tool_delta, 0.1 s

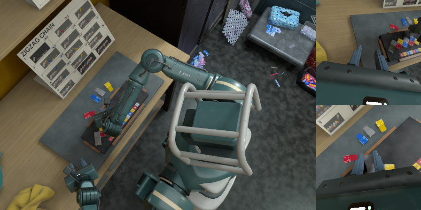R -176 1156 431, -28 71 64, 91 0 40, 25. L -259 1103 177, -39 67 63, 85 0 52, 35. Base. Camera 1229, 5 93 37, 100 -6 0

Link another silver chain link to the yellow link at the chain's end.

R492497490484501516498 L500500500500500500500 B500500500
